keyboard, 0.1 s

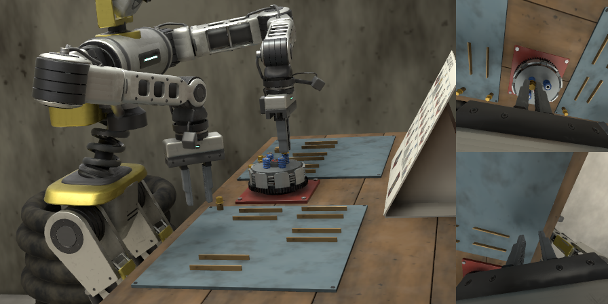R -99 409 1437, 0 100 0, -97 0 -23, 28. L 89 372 1655, 0 100 0, -27 0 -96, 12. Base. Camera 471, -2 22 98, 99 10 0

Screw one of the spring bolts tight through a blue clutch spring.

L> e12 x5
